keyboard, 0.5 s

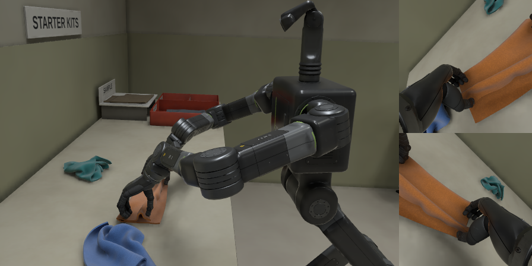R -137 574 1243, 6 100 -1, -100 6 6, 45, tips 15 17 124, 21 77 125, 4 77 125, -12 77 122, -27 79 109. L -172 575 1017, 5 100 -1, 99 -5 -14, 45, tips 15 -17 124, 21 -77 126, 4 -77 125, -13 -77 122, -27 -79 109. Base. Camera 602, 1 29 96, 100 -4 0

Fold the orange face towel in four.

R> d3 r1 L> d3
